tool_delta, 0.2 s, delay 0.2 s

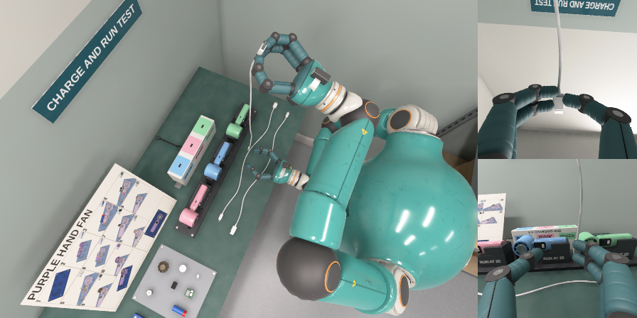R 62 910 334, -90 -1 43, 43 0 90, 46, tips 0 -32 146, 12 31 147, -12 31 147. L 38 375 350, -86 -30 42, -44 0 -90, 8, tips 0 16 129, 12 -7 130, -12 -11 131. Base. Camera 1012, 1 94 35, 100 -1 0

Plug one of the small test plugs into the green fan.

R500500500500500500499t500501500i500500500m500500500 L500500500500500500492t500491495i500506496m500509496
